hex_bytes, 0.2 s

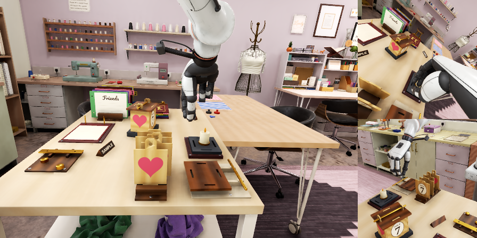R 46 184 626, 2 100 2, -5 -2 100, 7, tips 22 54 174, 33 82 177, 9 82 176, -14 57 91, -30 56 82. Base. Camera 1194, 2 31 95, 100 -5 0

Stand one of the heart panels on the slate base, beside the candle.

97462877B81E81B7EFFFF8088AD7D08017A57E57F77B27E280180A7B780780F7B6800800800
